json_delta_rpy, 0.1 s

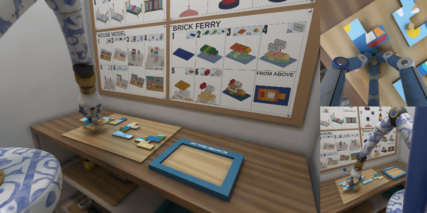R 342 433 74, 7 37 -93, 89 -43 -11, 9, tips 0 -12 146, 10 6 146, -11 7 146. Base. Camera 281 -382 350, 42 86 -28, 90 -44 -1

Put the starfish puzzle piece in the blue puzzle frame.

{"arm": {"position": {"x": -0.3, "y": 0.1, "z": 3.4}, "grip": 0.00}}
